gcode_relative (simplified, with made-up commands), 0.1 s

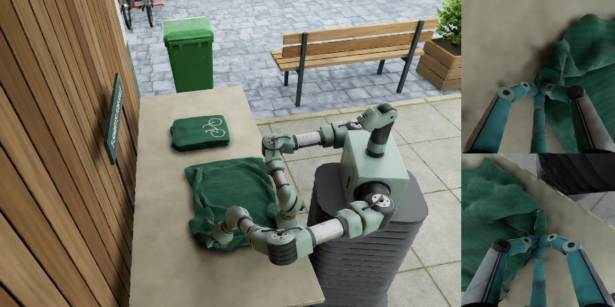R 342 98 861, 5 -13 -99, -26 96 -14, 2, tips 0 -11 144, 8 4 143, -5 5 143. L 646 180 861, 49 -4 -87, 22 -96 17, 0, tips 0 10 144, 5 -4 142, -5 -1 142. Base. Camera 432 1025 2117, 10 -75 -65, -99 -10 -4

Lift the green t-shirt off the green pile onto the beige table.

T1 G91 G1 X0.0 Y0.0 Z0.0 A0.0 B0.0 C0.0 S18.2
T2 G91 G1 X0.0 Y0.0 Z0.0 A0.0 B0.0 C0.0 S18.1
